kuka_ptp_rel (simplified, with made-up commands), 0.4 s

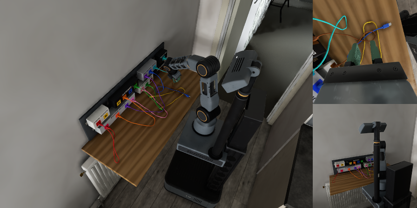R joints 27 8 118 -30 58 106, 357 -244 1061, -18 -38 -90, -90 44 0, 29. Torso joints 528. Base. Camera 32 859 2099, 26 -59 -76, -91 -40 0

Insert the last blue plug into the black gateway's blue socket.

PTP_REL {A1 2.15, A2 2.09, A3 0.13, A4 1.94, A5 3.40, A6 12.81}
